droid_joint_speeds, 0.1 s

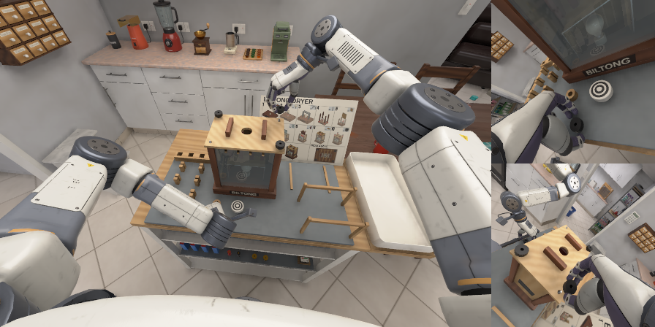R joints 92 8 -79 30 118 -90 -78, 676 -50 345, 1 0 -100, -21 98 0, 20, tips 15 29 124, 24 65 126, 6 64 125, -10 43 56, -22 42 51. L joints 72 28 -124 120 26 -93 142, 390 134 33, 0 0 -100, -86 -50 1, 39, tips 15 -20 124, 24 -74 125, 6 -74 125, -10 -40 66, -22 -39 60. Torso joints 864. Base. Head 6 50. Camera 127 9 692, 64 7 -76, 11 -99 0

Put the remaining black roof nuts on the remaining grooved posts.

[0.00, -0.02, 0.00, -0.02, 0.00, 0.00, 0.00, 0.95, 0.000, 0.000, 0.000, 0.000, 0.000, 0.000, 0.000, 0.000, 0.000, 0.000, 0.000, 0.000, 0.000, 0.000, 0.000, 0.00, 0.01, 0.00, 0.00, -0.01, 0.01, 0.00, 0.60, 0.000, 0.000, 0.000, 0.000, 0.000, 0.000, 0.000, 0.000, 0.000, 0.000, 0.000, 0.000, 0.000, 0.000, 0.000, 0.000, 0.000, 0.000, 0.00, 0.00, 0.00]
